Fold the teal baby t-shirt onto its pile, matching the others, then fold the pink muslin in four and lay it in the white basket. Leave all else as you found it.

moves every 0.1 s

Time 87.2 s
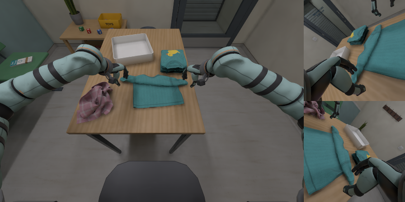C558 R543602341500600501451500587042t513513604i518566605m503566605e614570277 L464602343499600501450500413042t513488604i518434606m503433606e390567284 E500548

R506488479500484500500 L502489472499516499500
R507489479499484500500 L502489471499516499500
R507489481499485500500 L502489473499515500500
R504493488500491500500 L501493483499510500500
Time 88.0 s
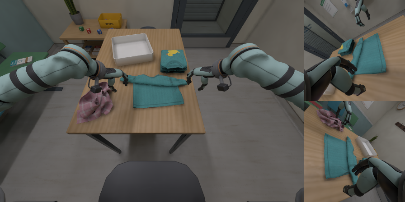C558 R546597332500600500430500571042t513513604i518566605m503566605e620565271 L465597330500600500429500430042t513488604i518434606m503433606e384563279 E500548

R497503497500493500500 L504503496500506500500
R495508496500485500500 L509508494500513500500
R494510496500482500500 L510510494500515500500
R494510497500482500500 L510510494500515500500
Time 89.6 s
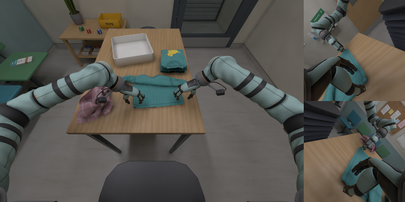C558 R538616328500600500400500498042t513513604i518566605m503566605e610578277 L479616321500600500400500492042t513488604i518434606m503433606e394578283 E500548

R499511499 L500511498
R500509499 L500509499
R500508499 L500508499
R500507499 L500508499
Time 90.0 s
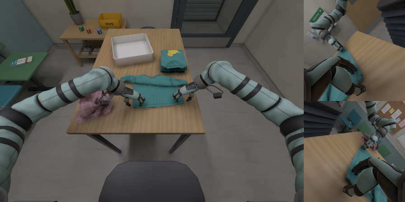C558 R538621328500600500400500498042t513513604i518566605m503566605e609581276 L479621321500600499400500492042t513488604i518434606m503433606e395580282 E500548

R500504499 L500504499
hold
hold
Rt500503500i500497500m500498500 Lt500496500i500503500m500503500
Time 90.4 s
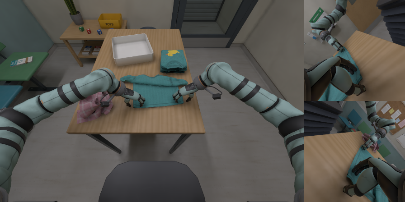C558 R538622328499600500400499498041t513513604i517566605m503566605e609582276 L479622322501600500400501492041t513488604i518434606m503434605e395581282 E500548

Rt500505500i500495500m500496500 L500501500500500501500t500494500i500506500m500505500
Rt500505500
Rt500505500i500495500m500496500 Lt500495500i500506500m500505500
Rt500504500i500495500m500496501 Lt500496500i500506500m500505500
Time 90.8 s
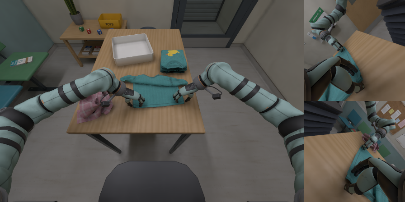C558 R538622328499600500400499498032t513518604i517563605m503562605e609582276 L479622322500600500400500492030t513482604i518439606m503439605e395581282 E500548

Rt500504500i500495500m500496501 Lt500496500i500506500m500505500
Rt500504500i500495500m500496500 Lt500496500i500507500m500505500
Rt500504500i500495500m500495500 Lt500496500i500507500m500505500
Rt499504500i500494500m500495500 Lt500496500i500508499m500505500
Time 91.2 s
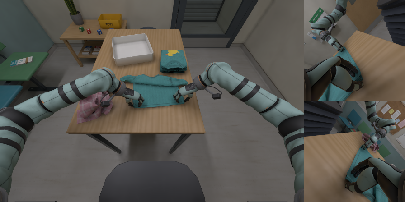C558 R538622328499600500400499498024t513522604i517559606m503558605e609582277 L479622322500600500400500492021t513477605i518443606m503444605e395581282 E500548

Rt499504500m500495500 Lt500496500i500503499m500505500
Rt500504500i500493500m500495500 Lt500496500m500505500
Rt500504500i500493500m500494500 Lt500496500m500506500
Rt500504500i500497499m500494500 Lt500495500
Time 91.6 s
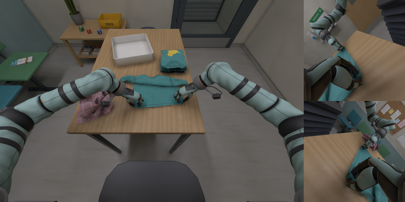C558 R537622328499600500400499498015t513527605i517556607m503553606e609582277 L479622322500600500400500492014t513473605i518445605m503448606e395581283 E500548

Rt500504500m500494500 Lt500495500i500501500m500502500
Rt500504500m500494499 Lt500495500m500500499
Rt500504500m500498500 L498501499t500495500
Rt500504500i500499500 Lt500495500
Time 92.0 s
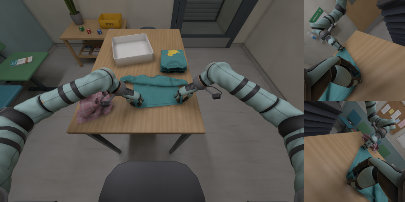C558 R538622328499600500400499498009t513531605i517555605m503550606e609582277 L479622322500600500400500492009t513467605i518444606m503448605e395581282 E500548

Rt500505500 Lt500495500
Rt500505500 Lt500495500
Rt500505500 Lt500495500
Rt500505500 Lt500493498i500506499m500502500
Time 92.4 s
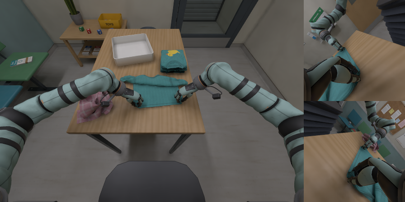C558 R538622328499600500400499498005t513536605i517556606m503550606e609582276 L479622322500600500400500492004t513462605i518444606m503448605e395581282 E500548

Rt500505500 Lt502481490i500515495m501507497
Rt501514494i500490497m500494498 Lt504468482i499524491m501513495
Rt503527486i499480493m501488495 Lt504467480i499526489m501514494
Rt505534479i499474489m501484493
